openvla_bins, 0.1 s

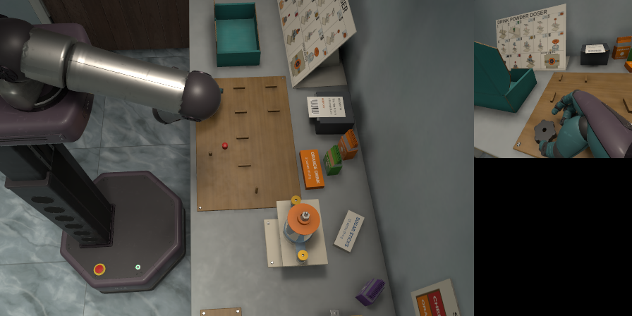R -95 -221 1354, -4 -33 94, 100 -4 2, 34, tips 15 13 124, 15 80 125, 6 44 74, -10 40 66, -22 39 60. Base. Camera 1163, 1 -44 -90

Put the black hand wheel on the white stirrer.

127 128 134 128 128 128 90 128 128 128 128 128 128 128 128 128 128 128 128 128 128 128 128 128 128
